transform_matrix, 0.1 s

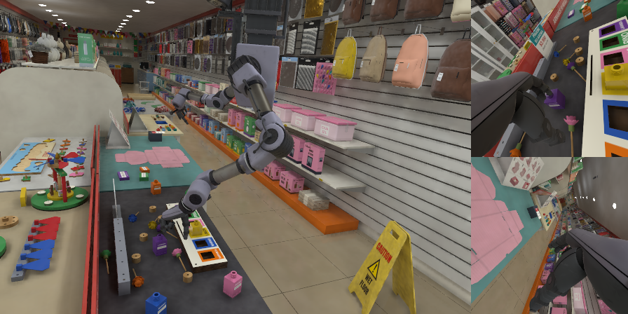R 542 -698 329, -35 -46 -82, 62 -77 16, 96, tips 15 -12 123, 26 105 124, 5 106 125, -16 106 122, -40 102 103. L 223 436 112, -1 -1 -100, -94 34 0, 76, tips 15 -2 124, 25 -92 125, 5 -92 125, -11 -41 66, -27 -38 59. Base. Camera -100 1462 745, 11 -95 -28, -99 -14 8
right matrix: 0.701 0.620 -0.352 0.542 0.450 -0.768 -0.456 -0.698 -0.553 0.162 -0.817 0.329; gripper: 0.096; thumb: 0.015 -0.012 0.123; index: 0.026 0.105 0.124; middle: 0.005 0.106 0.125; ring: -0.016 0.106 0.122; little: -0.040 0.102 0.103
left matrix: -0.344 -0.939 -0.006 0.223 -0.939 0.344 -0.008 0.436 0.009 0.003 -1.000 0.112; gripper: 0.076; thumb: 0.015 -0.002 0.124; index: 0.025 -0.092 0.125; middle: 0.005 -0.092 0.125; ring: -0.011 -0.041 0.066; little: -0.027 -0.038 0.059
base: 0.000 0.000 0.000

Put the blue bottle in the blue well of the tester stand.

right matrix: 0.701 0.620 -0.352 0.542 0.450 -0.768 -0.457 -0.698 -0.553 0.162 -0.817 0.329
left matrix: -0.063 -0.998 0.000 0.226 -0.998 0.063 0.003 0.488 -0.003 0.000 -1.000 0.114; middle: 0.005 -0.091 0.125; ring: -0.012 -0.040 0.066; little: -0.027 -0.037 0.060
